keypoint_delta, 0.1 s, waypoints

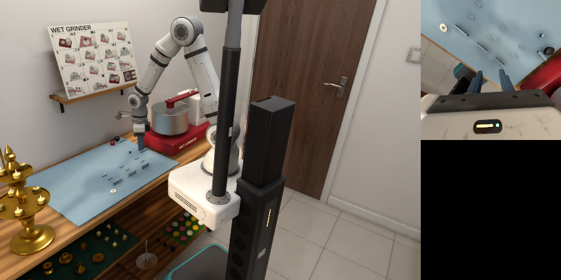R -277 678 1222, 1 100 0, -17 0 98, 37. Base. Camera 1611, 3 46 89, 100 -6 0

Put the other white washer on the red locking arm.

R474527454499500499498501498 B500500500
